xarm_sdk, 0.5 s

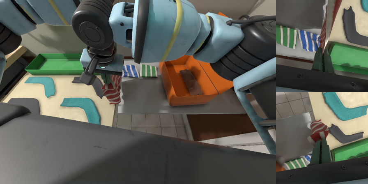R 395 170 1021, 9 23 -97, -18 96 21, 2. L 582 196 1030, 7 4 -100, -17 98 3, 2. Base. Head 9 57. Camera 181 11 1301, 53 9 -84, 16 -99 0
right.set_servo_cartesian([395.1, 169.8, 1021.0, 168.0, 7.5, -170.7])
right.set_gripper_position(14)
left.set_servo_cartesian([582.4, 195.9, 1030.3, 178.2, 4.1, -170.1])
left.set_gripper_position(15)
base.move(0.0, 0.0, 0.0)
head.move(9.2, 57.2)

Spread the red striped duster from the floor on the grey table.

right.set_servo_cartesian([402.0, 140.5, 973.4, 167.2, 6.7, -170.8])
right.set_gripper_position(0)
left.set_servo_cartesian([587.7, 165.6, 985.2, 175.3, 5.8, -170.2])
left.set_gripper_position(1)
head.move(9.1, 57.2)
